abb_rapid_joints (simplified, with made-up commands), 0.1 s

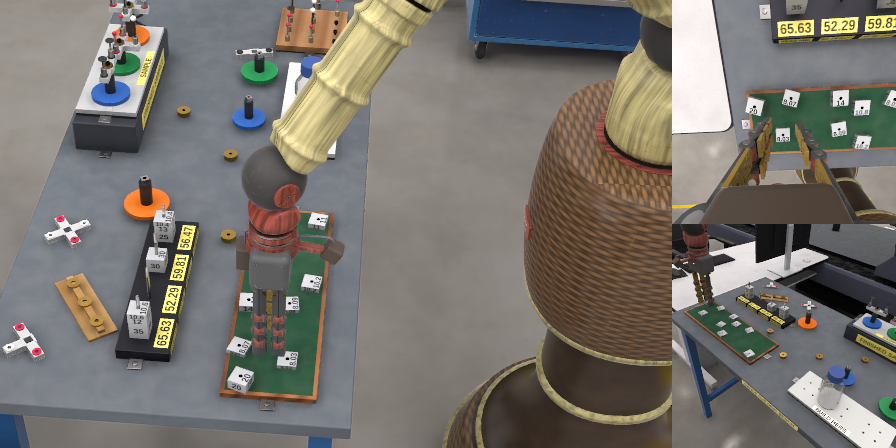R joints -28 38 24 81 0 36 30, 599 301 70, 1 0 -100, -4 -100 0, 37. Torso joints 212. Camera 528 1379 1231, -1 -75 -66, -100 -3 4
MoveAbsJ [-27.9,38.0,23.7,81.5,-0.2,35.9,30.3], v10, fine, tool0;
g_MoveTo 37.1;
Set_torso [211.9];

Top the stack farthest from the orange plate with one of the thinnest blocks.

MoveAbsJ [-28.9,37.1,25.0,83.4,0.2,33.9,31.0], v200, fine, tool0;
